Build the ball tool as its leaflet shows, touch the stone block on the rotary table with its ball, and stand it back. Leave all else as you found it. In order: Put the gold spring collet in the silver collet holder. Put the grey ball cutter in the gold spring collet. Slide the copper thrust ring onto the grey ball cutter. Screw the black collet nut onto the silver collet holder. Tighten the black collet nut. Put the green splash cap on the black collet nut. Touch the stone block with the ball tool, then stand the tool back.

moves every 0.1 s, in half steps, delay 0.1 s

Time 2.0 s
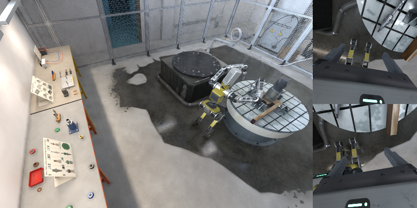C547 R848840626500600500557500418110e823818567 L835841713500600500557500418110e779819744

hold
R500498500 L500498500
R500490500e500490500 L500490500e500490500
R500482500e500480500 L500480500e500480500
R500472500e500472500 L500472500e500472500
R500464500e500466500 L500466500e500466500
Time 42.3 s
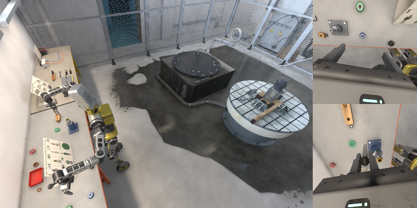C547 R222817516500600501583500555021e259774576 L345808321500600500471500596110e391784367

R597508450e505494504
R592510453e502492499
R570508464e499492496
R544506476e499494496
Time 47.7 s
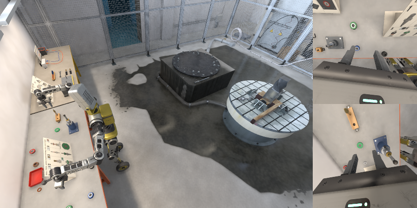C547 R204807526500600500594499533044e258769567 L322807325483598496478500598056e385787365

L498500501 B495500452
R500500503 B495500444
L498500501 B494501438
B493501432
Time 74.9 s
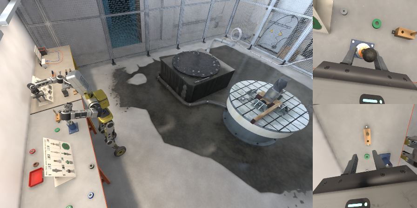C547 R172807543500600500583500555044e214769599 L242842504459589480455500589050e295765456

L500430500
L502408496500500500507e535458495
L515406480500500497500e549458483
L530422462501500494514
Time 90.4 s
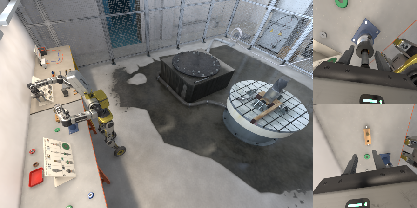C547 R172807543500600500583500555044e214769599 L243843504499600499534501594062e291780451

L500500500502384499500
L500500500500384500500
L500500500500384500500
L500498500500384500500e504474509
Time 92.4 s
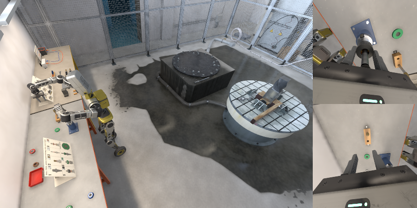C547 R172807543500600500583500555044e214769599 L243843504500600500406500534049e292772454

L500500500500616500500e497520492
L500500500500616500500
L500500500500616500500
L500500500498618501500e497518495
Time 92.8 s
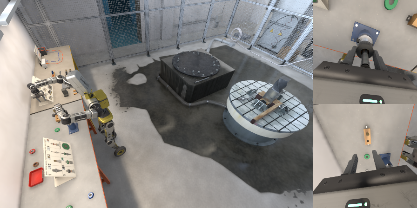C547 R172807543500600500583500555044e214769599 L243843504500600500464500593049e292777452

L500500500498618501500
L500500500498616501500
L500500500499616498500e496514501
L500500500497616500500
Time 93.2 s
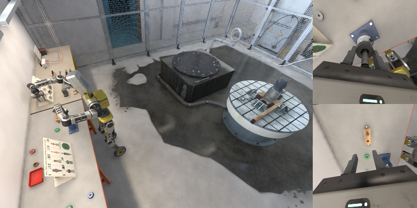C547 R172807543500600500583500555044e214769599 L243843504500600500548500588049e291781451

L500500500498616501500
L500500500500618500500e499514496
L500500500498618501500
L500500500498616501500
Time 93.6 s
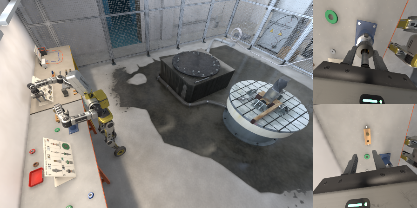C547 R172807543500600500583500555044e214769599 L243843504500600500598500520049e291784451

L500500500500616500500e500508497
L500500500500616500500
L500500500500616500500
L500500500500618500500e500510497
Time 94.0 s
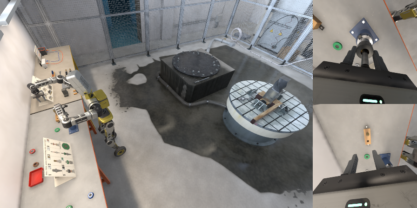C547 R172807543500600500583500555044e214769599 L242843504500600500572500431049e290787450

L501500502500618500500
L500500500500616500500
L500500500500614500500e500508497
L502500499500606500500
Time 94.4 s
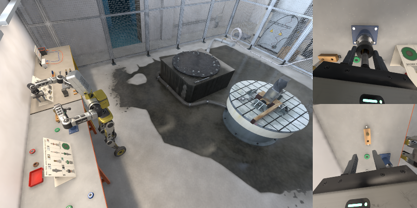C547 R172807543500600500583500555044e214769599 L242843504500600500505500400049e290789450

L502500499500582500500
L502500499500554500515
L502500499500528500513
hold
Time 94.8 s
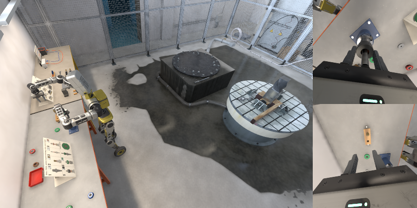C547 R172807543500600500583500555044e214769599 L243843504500600500453500412064e290790450

hold
hold
hold
L500500500500482500500
L498498501500460500500
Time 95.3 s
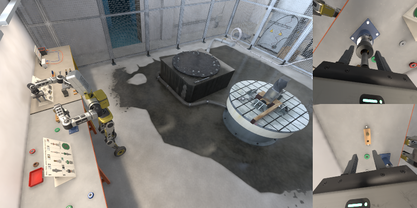C547 R172807543500600500583500555044e214769599 L243843504500600500453500412062e290790450

L498498501500430500500e500488503
L500500500500404500500
L500500500500390500500
L500500500500386500500e501488502
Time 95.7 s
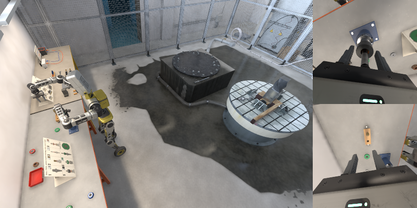C547 R172807543500600500583500555044e214769599 L243843504500600500519500402062e290789450

L498500501500384500500
L501498502500384500500
L500498500500384500500e501486502
L500500500500384500500
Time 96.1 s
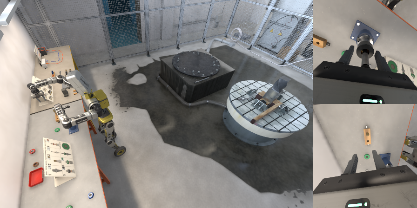C547 R172807543500600500583500555044e214769599 L243843504500600500581500442062e290786450

L500500500502384499500
L500500500500384500500e501484504
L499498498500384500500
L501498502500384500500
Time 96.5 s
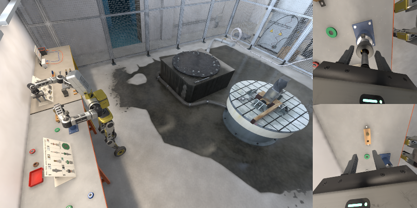C547 R172807543500600500583500555044e214769599 L242843504500600500594500534062e291783451

L500500500500384500500e502484503
L500500500500384500500
L500500500500384500500
L500500500500384500500e503480505
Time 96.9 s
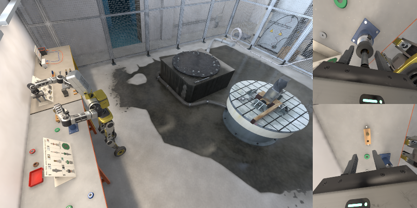C547 R172807543500600500583500555044e214769599 L242843504500600500535500594062e291780452

L500500500500384500500
L500498500500384500500
L500500500500384500500e503476508
L500500500500384500500
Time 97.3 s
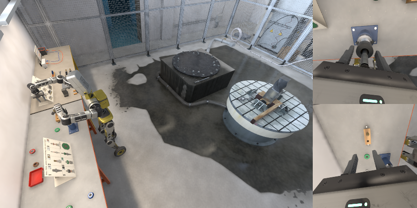C547 R172807543500600500583500555044e214769599 L242843504500600500452500588062e292775453

L500498500500382500500
L500500500500384500500e504478509
L500500500501386502500
L500498500500394500500
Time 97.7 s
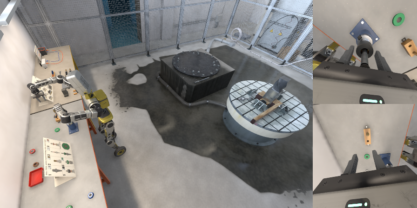C547 R172807543500600500583500555044e214769599 L242843504500600500402500520062e292770455

L500498500500418500500
L500500500500446500460e503484508
L500500500500474500460
L500500500500492500460
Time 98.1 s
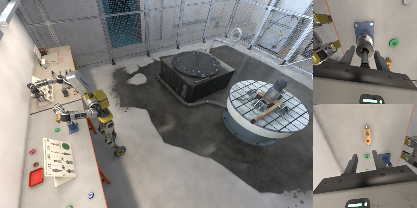C547 R172807543500600500583500555044e214769599 L243842504500600500403500478049e293768457

L500500500500498500490
L500500500500504500490
L500500500500518500490
L500500500500538500500
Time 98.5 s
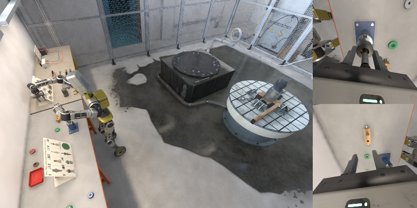C547 R172807543500600500583500555044e214769599 L242842504500600500402500479049e293768456

L500500500500568500500
L500500500500596500500e498520490
L500500500500610500500
L500500500500614500500
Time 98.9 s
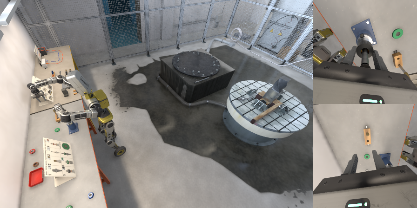C547 R172807543500600500583500555044e214769599 L243842504500600500410500544049e292772454

L500500500500616500500e498522490
L498500501500618500500
L498500501500618500500e497518495
L498500501500616500500
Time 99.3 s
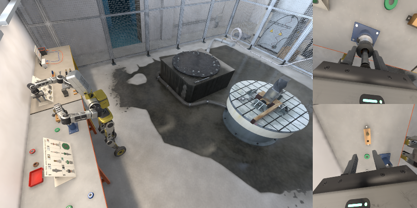C547 R172807543500600500583500555044e214769599 L243842504500600500465500594049e292777452

L498500501500616500500
L498500501500616500500e498514497
L498500501500616500500
L498500501500616500500
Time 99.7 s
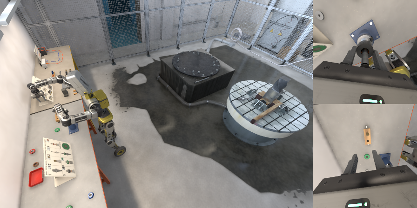C547 R172807543500600500583500555044e214769599 L243842504500600500548500588049e291781451

L498500501500616500500e498516497
L500500503500618500500
L500500503500618500500
L500500503502616499500e499510498
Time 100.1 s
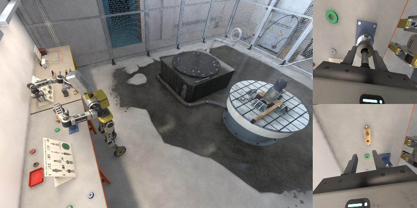C547 R172807543500600500583500555044e214769599 L242843504500600499598500520049e291785451

L500500503502616499500
L500500503500616500500
L501500502500618500500e499510498
L501500502500618500500
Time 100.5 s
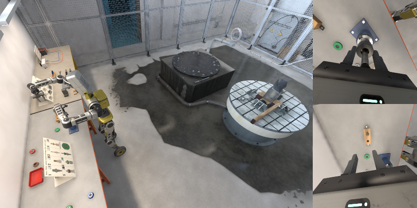C547 R172807543500600500583500555044e214769599 L242843504500600500579500439049e290787450

L501500502500616500500
L501500502500616500500
L501500502499614498500e498506501
L501500502499608498500
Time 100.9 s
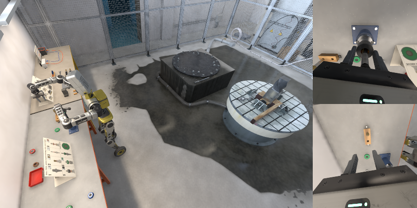C547 R172807543500600500583500555044e214769599 L242843504499600500505500400049e290789450

L501500502500582500500
L500500500500554500514
L500500500500528500513
hold
